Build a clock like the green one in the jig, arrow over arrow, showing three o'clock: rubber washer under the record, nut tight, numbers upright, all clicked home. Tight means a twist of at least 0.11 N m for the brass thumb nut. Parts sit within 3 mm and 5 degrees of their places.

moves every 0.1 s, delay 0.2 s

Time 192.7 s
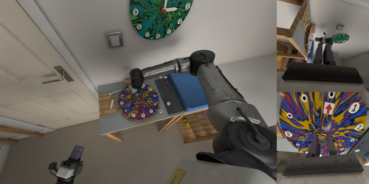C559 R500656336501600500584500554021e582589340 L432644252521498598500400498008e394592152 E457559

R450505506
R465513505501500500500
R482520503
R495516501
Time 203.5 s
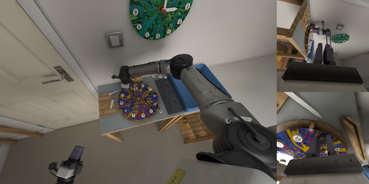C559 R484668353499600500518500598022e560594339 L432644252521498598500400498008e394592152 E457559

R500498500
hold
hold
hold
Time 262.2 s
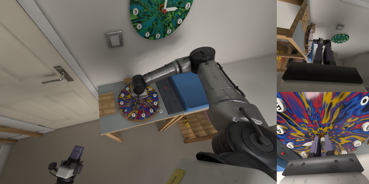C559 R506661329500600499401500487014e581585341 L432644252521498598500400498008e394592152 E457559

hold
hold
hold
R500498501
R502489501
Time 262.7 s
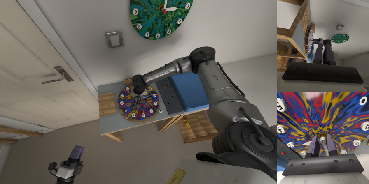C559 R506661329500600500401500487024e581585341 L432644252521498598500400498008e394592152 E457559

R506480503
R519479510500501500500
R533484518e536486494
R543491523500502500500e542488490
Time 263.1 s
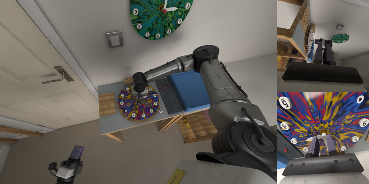C559 R508655330500600500401500487024e583583341 L432644252521498598500400498008e394592152 E457559

R546497525500503500500e542489488
R546501525500503500500e541492486
R546500525500502500500
R547499525500502499500
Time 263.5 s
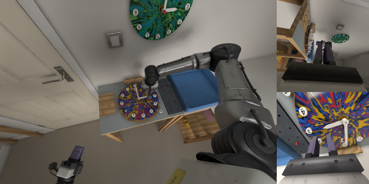C559 R525652340500600500400500490024e600578337 L432644252521498598500400498008e394592152 E457559

R546500525500503499500
R546501525500503500500
R545503524500502500500
R538515520500502500500
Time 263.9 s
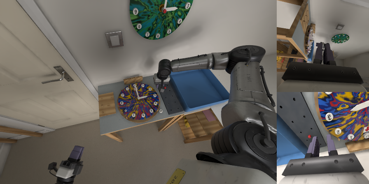C559 R545652350500600499400500494024e616575330 L432644252521498598500400498008e394592152 E457559

R527527515
R514531508
R504527503
R500516500
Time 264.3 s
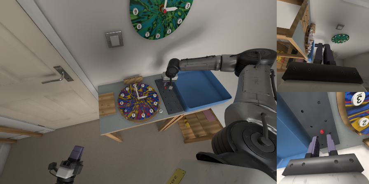C559 R559660358500600499400500496024e624575325 L432644252521498598500400498008e394592152 E457559

hold
R500500500
hold
R500501500
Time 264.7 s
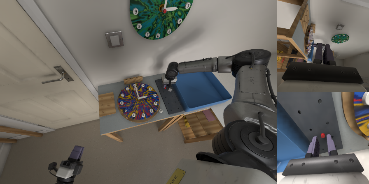C559 R560665358500600499400500496024e622577326 L432644252521498598500400498008e394592152 E457559

R500509501
R500516501
R500517501
R499513500
R500507500501501500500
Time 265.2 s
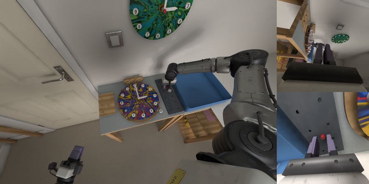C559 R560669358500600499400500496024e621578327 L432644252521498598500400498008e394592152 E457559

hold
R500500500500500500500
R500500500
hold
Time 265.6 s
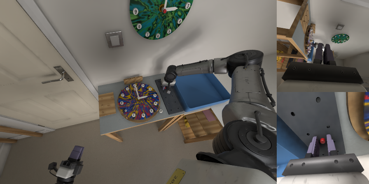C559 R560672358500600500400500497024e619579327 L432644252521498598500400498008e394592152 E457559

R500500500500500500475
hold
hold
hold
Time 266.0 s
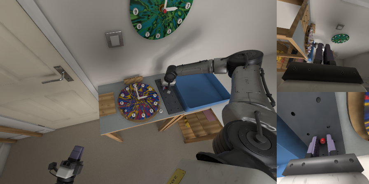C559 R560672359500600500400500497024e619579327 L432644252521498598500400498008e394592152 E457559

hold
hold
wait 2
R499489499
R494478497
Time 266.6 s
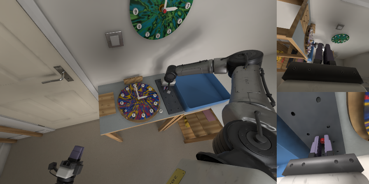C559 R560672359500600500400500497013e619579327 L432644252521498598500400498008e394592152 E457559

R481476490e498493502
R466481483e486497509
R456487478
R454491475
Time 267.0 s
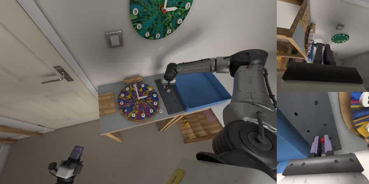C559 R556666357500600500400500497013e620577327 L432644252521498598500400498008e394592152 E457559

R453493475
R454493476
R453493476
R453493475e462504514
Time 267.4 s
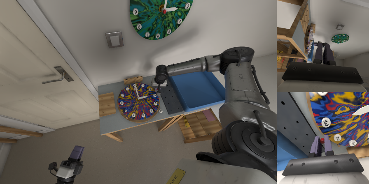C559 R537661347500600500400500497013e610579333 L432644252521498598500400498008e394592152 E457559

R454493475e458503513
R456493477e459502511
R463494481
R473496486
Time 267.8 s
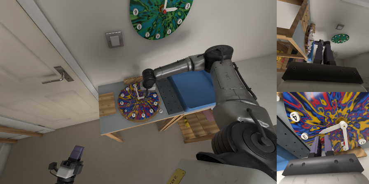C559 R518658336500600500400500497013e593581339 L432644252521498598500400498008e394592152 E457559

R486498492
hold
R500500500
hold
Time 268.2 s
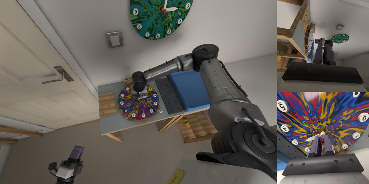C559 R506656330500600500400500497013e582582341 L432644252521498598500400498008e394592152 E457559

R500500500500501500500
hold
hold
R500505500
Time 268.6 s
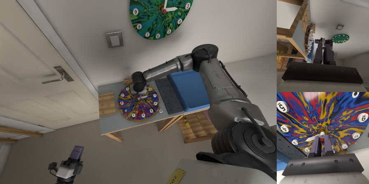C559 R506656330500600500400500497013e582582341 L432644252521498598500400498008e394592152 E457559

R500509500
R500509499
R500506500
R500503500
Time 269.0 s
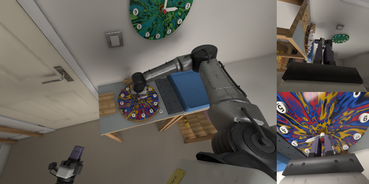C559 R506658330500600500400500498013e582583341 L432644252521498598500400498008e394592152 E457559

hold
hold
hold
R500503500
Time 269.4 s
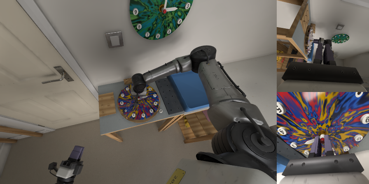C559 R506660330500600500400500498013e581584341 L432644252521498598500400498008e394592152 E457559

R500507500
R500510500
R501512500
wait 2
R500504500
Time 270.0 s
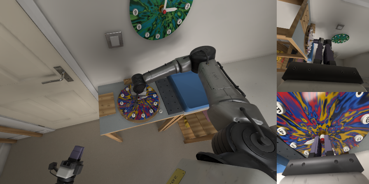C559 R505660330500600500400500497013e581584341 L432644252521498598500400498008e394592152 E457559

R500499500
R500497500
hold
R500498500
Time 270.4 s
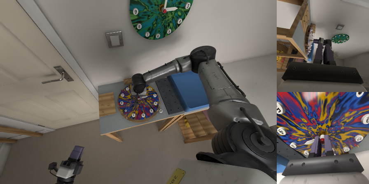C559 R506660330500600500400500498013e581584341 L432644252521498598500400498008e394592152 E457559

hold
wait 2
R500499500500500500521
hold
hold
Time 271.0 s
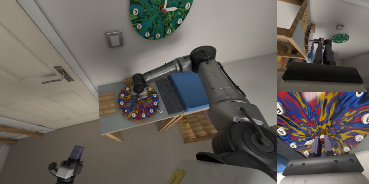C559 R506660330500600500400500498013e581584341 L432644252521498598500400498008e394592152 E457559

hold
hold
hold
R501497500
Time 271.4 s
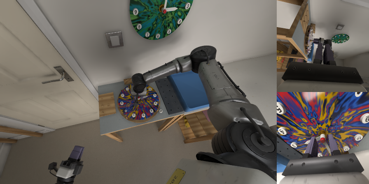C559 R506659330500600500400500498034e581584341 L432644252521498598500400498008e394592152 E457559

R503487498500502500500
R508482496500508500500
R515488493500520500500
R521497489500531499500e518497497
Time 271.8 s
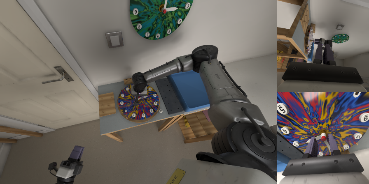C559 R507656329500600500400500500034e582583341 L432644252521498598500400498008e394592152 E457559

R524504486500537499500e520499496
R525506486500538500500
R527507486500538500500
R527506486500537500500
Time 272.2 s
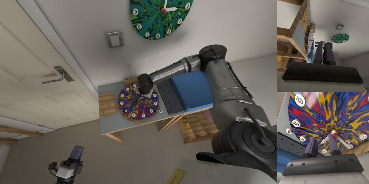C559 R515655325500600500410500544034e590582340 L432644252521498598500400498008e394592152 E457559

R527506486499537499500
R526507486499538499500
R526507486500538500500
R526506486500537500500
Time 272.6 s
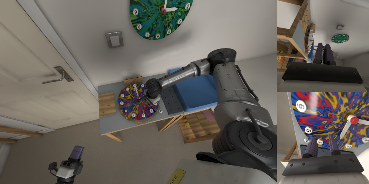C559 R527658319501600499446501584034e600584336 L432644252521498598500400498008e394592152 E457559

R527506486499537500500
R527507486499538500500
R526507486500538499500
R523509487500534499500
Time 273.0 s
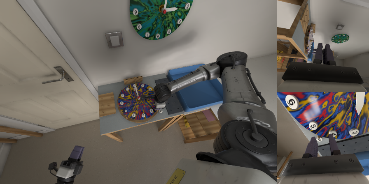C559 R538661313500600499499501600034e611584332 L432644252521498598500400498008e394592152 E457559

R516513491500524500500
R510515495500514500500e503501498
R504510498e499500501
hold
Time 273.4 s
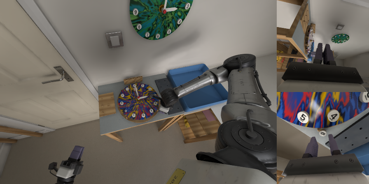C559 R547665308500600499540501592034e618584327 L432644252521498598500400498008e394592152 E457559

hold
hold
R500508500
R500516501501500501500
R500518500
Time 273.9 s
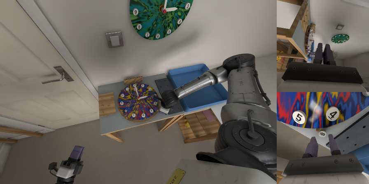C559 R547667308500600499543501591034e618584328 L432644252521498598500400498008e394592152 E457559

R500513500
R500507500
hold
hold
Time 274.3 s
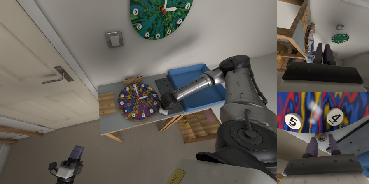C559 R547673308499600499542501591034e616587328 L432644252521498598500400498008e394592152 E457559

hold
R500500500500500500466
hold
hold
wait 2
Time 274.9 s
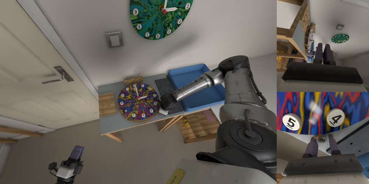C559 R547674308499600499543501591032e616587328 L432644252521498598500400498008e394592152 E457559

hold
hold
hold
R500488500
R498476500
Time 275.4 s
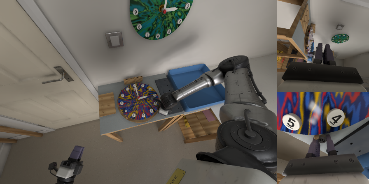C559 R547674308499600499543501591022e616587328 L432644252521498598500400498008e394592152 E457559

R491467501500496500500
R481466501500490500500
R466475501500481500500
R455488501500472499500e456507522
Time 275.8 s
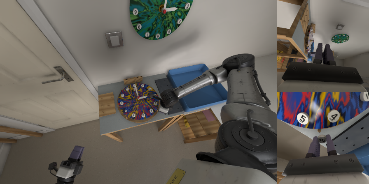C559 R545663308499600500539501592022e617584328 L432644252521498598500400498008e394592152 E457559

R449497502500468499500
R447499502500468500500
R447500501500468501500
R447500501500468501500
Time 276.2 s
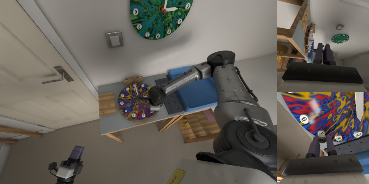C559 R526658309500600499499501600022e602586335 L432644252521498598500400498008e394592152 E457559

R447500501500468500500
R447500502500468500500
R448500502500468501500e448498502
R451502501500470501500
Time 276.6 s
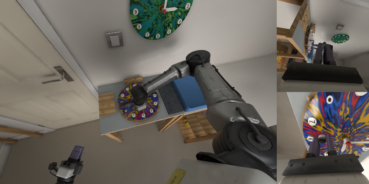C559 R503658309501600499454501589022e578589340 L432644252521498598500400498008e394592152 E457559

R465508501501478501500
R480513500501488500500
R493511500500495500500
hold
